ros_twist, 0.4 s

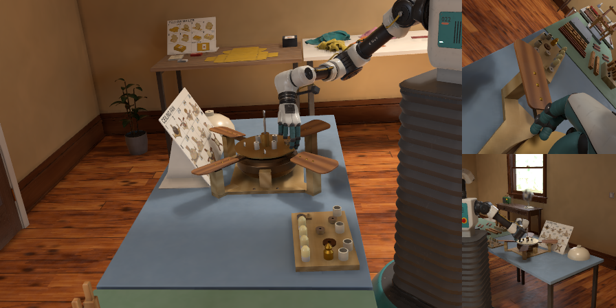R 416 -364 892, 8 -3 -100, 60 80 2, 35, tips 19 20 125, 23 70 126, 6 70 125, -10 40 66, -21 40 59. Base. Camera 1518 795 1524, -54 -75 -38, -79 61 -9

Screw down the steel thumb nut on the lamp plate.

twist: {linear: {x: 0.043, y: -0.047, z: 0.000}, angular: {x: 0.00, y: 0.00, z: 0.00}}
gripper: {position: 0.031}
thumb: {thumb_x: -0.005, thumb_y: 0.005, thumb_z: 0.001}
index: {index_x: 0.000, index_y: 0.000, index_z: 0.000}
middle: {middle_x: 0.000, middle_y: 0.000, middle_z: 0.000}
ring: {ring_x: 0.000, ring_y: 0.000, ring_z: 0.000}
little: {little_x: 0.000, little_y: 0.000, little_z: 0.000}
cmd_vel: {linear: {x: 0.000, y: 0.000}, angular: {z: 0.000}}
